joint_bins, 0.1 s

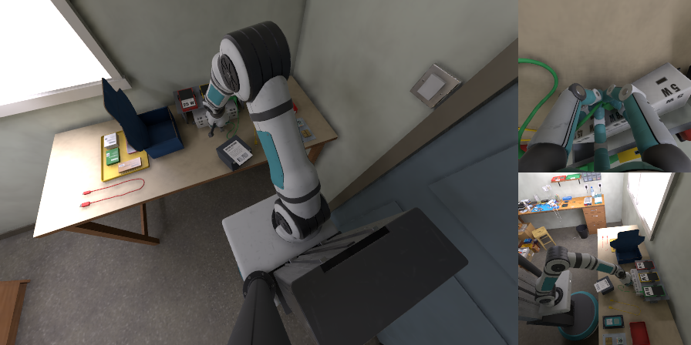R joints -8 31 109 -23 16 34, 672 58 876, 45 -5 -89, 89 -7 45, 11, tips 0 -13 144, 8 -7 141, 13 2 142, -14 3 142, -8 -8 141. Torso joints 631. Base. Camera -7 160 1558, 42 -21 -88, -44 -90 0

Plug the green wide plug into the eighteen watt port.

128 126 132 125 126 132 0 128 127 129 130 127 130 129 130 130 127 130 130 126 127 130 128 128 128 128
